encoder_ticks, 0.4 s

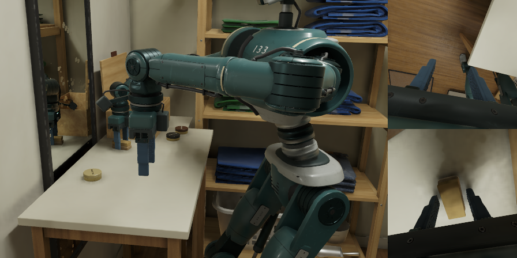R joints 54 64 -69 82 77 -77 49, 461 -434 20, -1 0 -100, -54 -84 1, 50. L joints 103 57 -99 107 -82 89 -148, 441 258 217, 0 -1 -100, -30 -95 1, 60. Torso joints 409. Base. Camera 527 1046 542, -22 -93 -30, -97 22 2
2667,2776,1264,2984,2918,1169,2610,50,3225,2691,918,3267,1115,3065,370,60,409,0,0,2048

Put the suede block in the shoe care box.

2665,2775,1264,2983,2917,1171,2610,45,3225,2691,918,3267,1115,3065,370,60,409,0,0,2048
